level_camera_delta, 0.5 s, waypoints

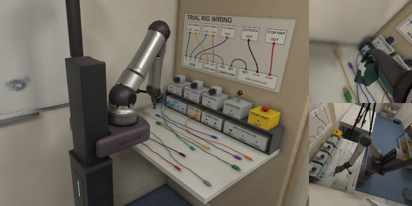R 30 583 1449, 8 96 28, 17 -29 94, 16, tips 18 25 106, 17 68 108, 7 43 74, -10 40 66, -21 39 60. Base. Camera 683, 1 36 93, 100 -4 0

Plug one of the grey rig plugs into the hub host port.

R444493413504549553500t500500500i500500499m500500500r500500499l500500500 B500500500
